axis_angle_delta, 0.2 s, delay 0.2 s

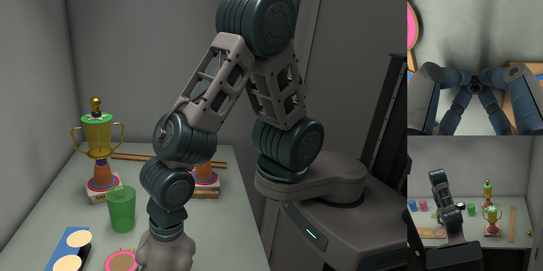R 503 99 23, 1 0 -100, -51 86 0, 21, tips 0 -20 157, 20 0 157, 0 20 157, -20 0 157. Base. Camera 578 499 553, -29 -86 -41, -95 30 5

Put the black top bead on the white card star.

position: -1.4 -2.7 5.3; rotation: 0.06 0.06 -1.00 4.3; gripper: 0.6; thumb: 0.0 0.9 -0.4; index: -1.4 0.0 -0.8; middle: 0.0 -1.6 -0.7; ring: 1.4 0.0 -0.7
